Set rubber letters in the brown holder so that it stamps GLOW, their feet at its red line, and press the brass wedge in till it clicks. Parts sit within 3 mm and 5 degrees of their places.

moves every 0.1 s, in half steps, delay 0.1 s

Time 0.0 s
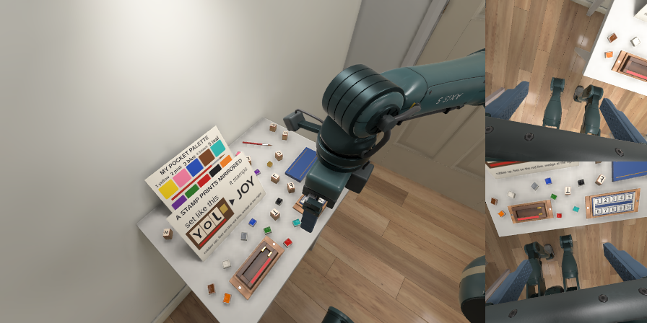C551 R529596301500600500559500581110e599555323 L475613238499600500559500581110e459572166

hold
R500494500 L500494500
R500482500e500482500 L500482500e500482500
R500464500e500464500 L500464500e500464500
R500450500e500452500 L500450500e500452500
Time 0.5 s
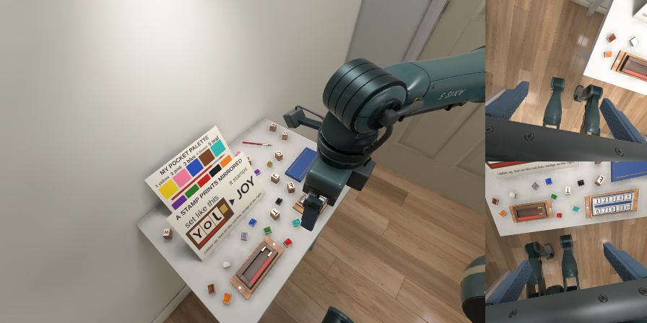C551 R529592301500600500559500581110e598551323 L475609238499600500559500581110e459568166

R500446500e499452499 L500446500e501452501
R500450500e499454499 L500450500e501454501
R500456500e500456500 L500458500e500456500
R500466500e501458501 L500466500e499460499
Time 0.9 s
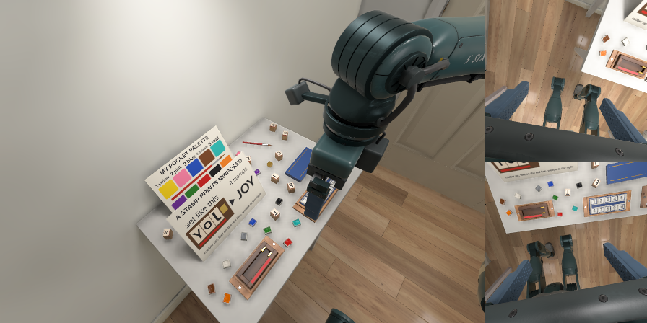C551 R529582301500600500559500581110e598544323 L475600238499600500559500581110e459561166

R500480500e500470503 L500480500e499470499
hold
L500500500
hold
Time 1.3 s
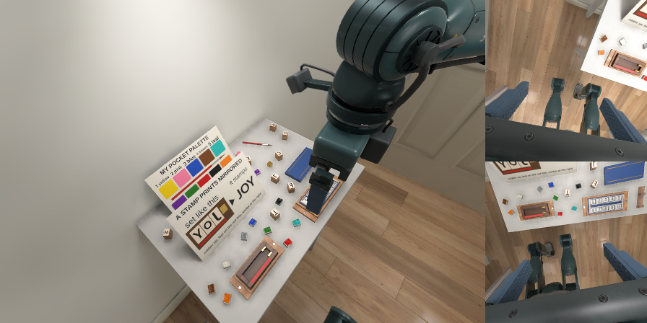C551 R529579301501600500559499581110e598538323 L475597238499600500559500581110e459555166

hold
hold
B501498505
B505492517
B510484534
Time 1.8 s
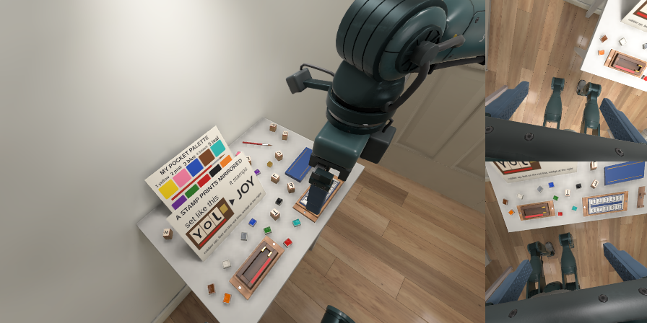C551 R528579301500600500558500581110e596538325 L475596238499600500558500581110e460555165

B516477549
B519472561
B522469567
B522468569
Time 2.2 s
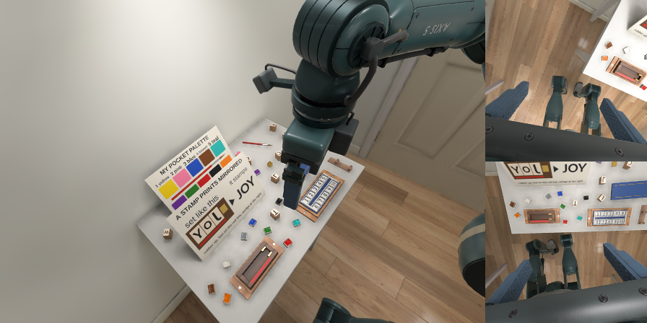C551 R515579305500600500546499589110e577538340 L472596235499600500546500589110e468555160

B521470565
B518474557
B514480544
B508487529
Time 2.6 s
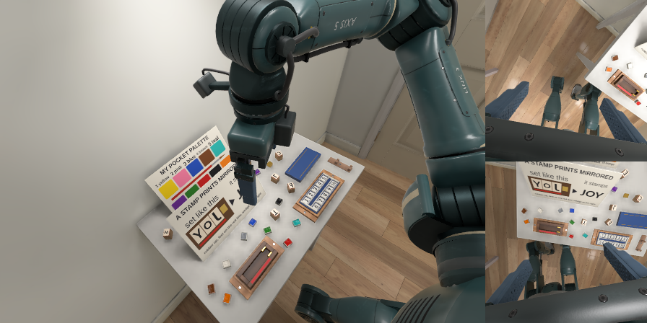C551 R500579307500600500531500595110e559538350 L468596231499600500531500595110e476555157

hold
hold
hold
hold
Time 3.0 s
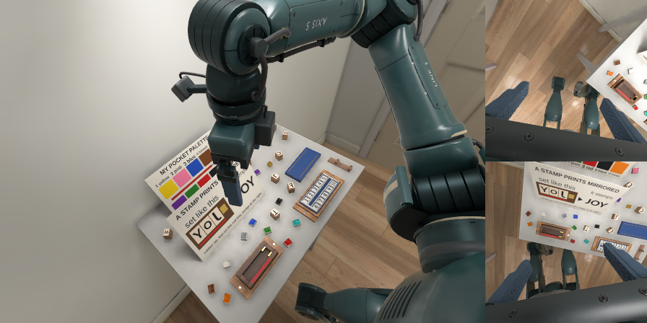C551 R495579307500600500526500597110e552538353 L468596229499600500526500597110e479555156

hold
hold
R500500500500502500500
R494500501500508500500
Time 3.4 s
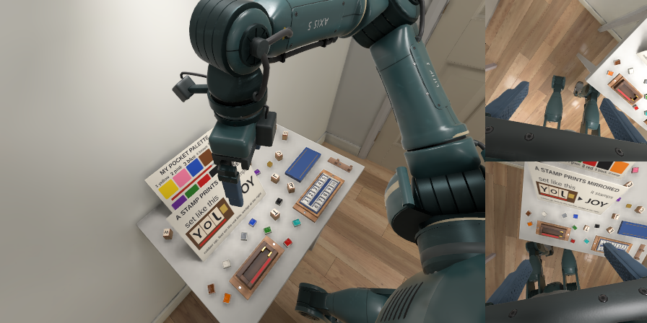C551 R495579307500600500527500596110e552538353 L468596229499600500526500597110e479555156

R483500501500520500490
R469500503500538500500
R453500503500558500483
R441502505500574500500e471480469
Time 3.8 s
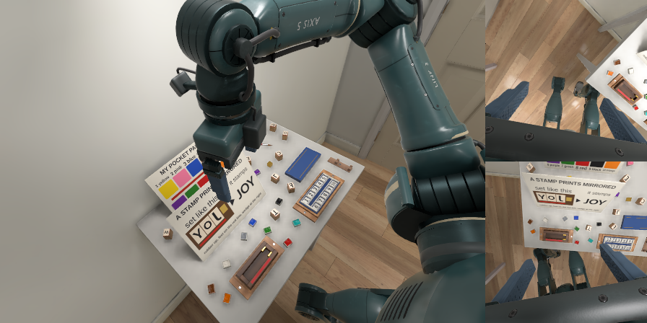C551 R489578308500600500550500586091e549536351 L468596229499600500526500597110e479555156

R433502506500586500489e467476460
R429500508500590500500e463478457
R427500509500592500489e459484457
R426500507500592500500e456488456
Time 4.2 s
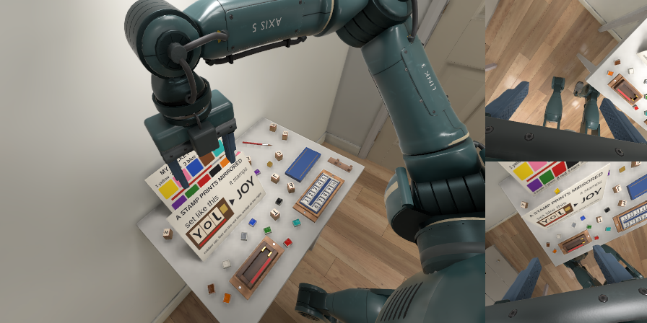C551 R477579309501600500588499547076e543533344 L468596229499600500526500597110e479555156

R428500506501590502488e455492454
R428502506501590502500e453498453
R428500506501592502488e447514460
R428500506500592500500
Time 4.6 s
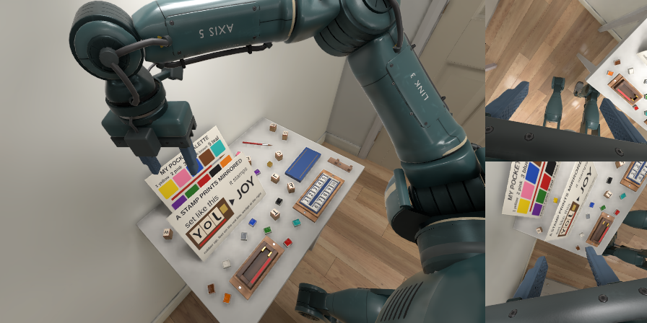C551 R460578311500600500597500476051e531532333 L468596229499600500526500597110e479555156

R429504508500590500491
R433514506501584502500
R441530505501576502500e449538470
R452562506500562500500e458548495
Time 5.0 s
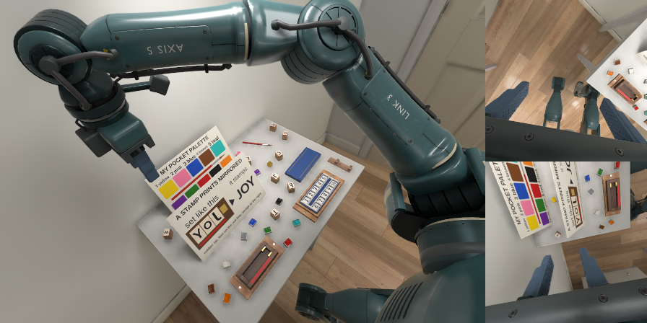C551 R446581312500600500566500425042e519538324 L468596229499600500526500597110e479555156

R463592506500548500500e468552512
R471612504501538502500
R474622501499532503500e477558521
R477628502498530501500
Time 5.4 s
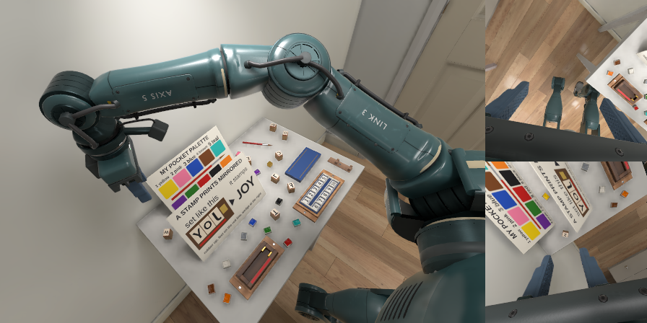C551 R440600313500600500543500410042e514546326 L468596229499600500526500597110e479554156

R477630502500530500500
R477626502500530500500
R476624500500530500500e474574496
R477614504500528500500e477574493
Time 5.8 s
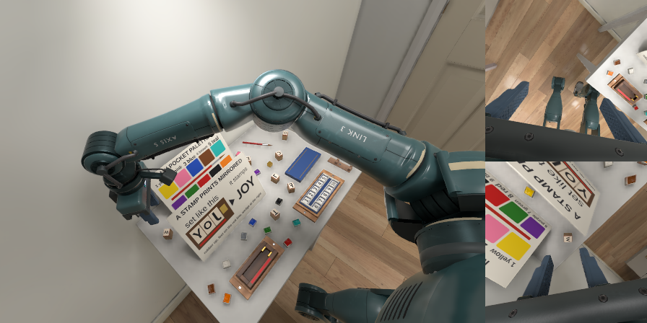C551 R434629313501600500520500402042e507563327 L468596229499600500526500597110e479555156

R481598502501524502500
R487566501501516502500
R492540501500510500500
R496518502
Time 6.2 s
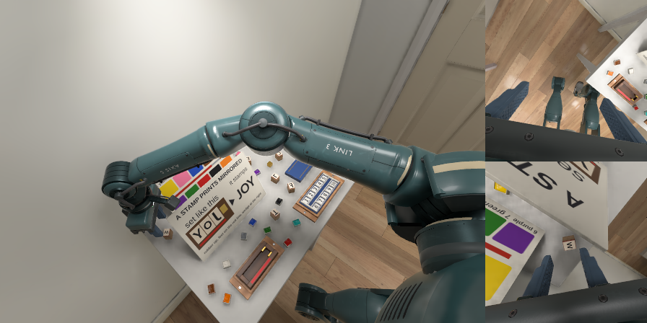C551 R432644314500600500507500400042e504572325 L468596229499600500526500597110e479555156

hold
R500500500501500502500
hold
hold
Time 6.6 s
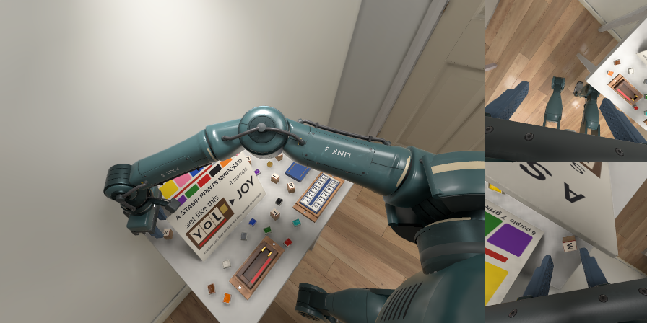C551 R431646314500600500506500400042e504574324 L468596229499600500526500597110e479555156

R506506495500502491500
R511514491501502482500
R514524487500502480500
R511530491501502482500
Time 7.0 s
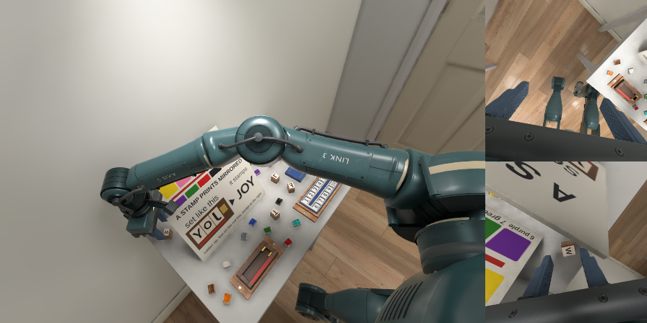C551 R433648312509600500505500400042e501578319 L468596229499600500526500597110e479555156

R509532496
R504528498
R501516502
hold
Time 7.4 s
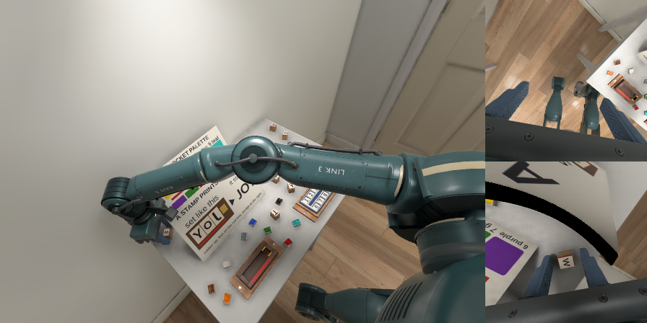C551 R434653312514599500504500400042e500583316 L468596229499600500526500597110e479555156

hold
R500500500500500500460
R500500500500500500460
R499500498500500500462
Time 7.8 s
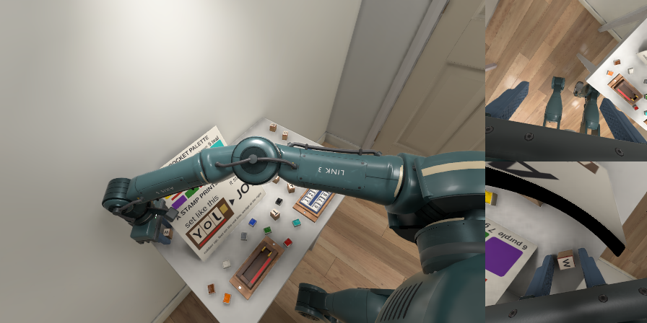C551 R434654312514599500504500400034e500583316 L468596229499600500526500597110e479555156

hold
hold
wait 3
R500486500
R501468502500498500500
